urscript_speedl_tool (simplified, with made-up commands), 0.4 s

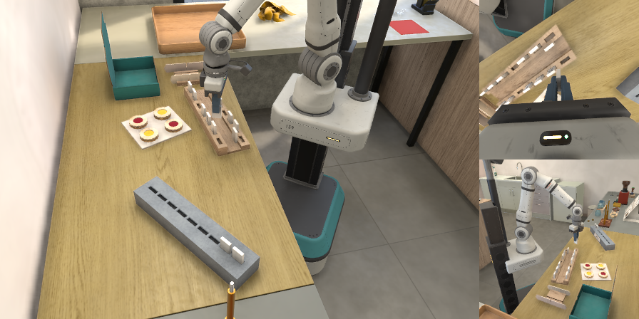R -42 663 944, 1 100 1, -14 2 -99, 7. Base. Camera 1612, 3 68 73, 100 -4 0

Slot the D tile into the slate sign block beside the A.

speedl(in_tool([0.021, 0.273, 0.002, 0.00, 0.00, -1.92]), a=5)
rq_move(255)
set_base([0.000, 0.000, 0.000])
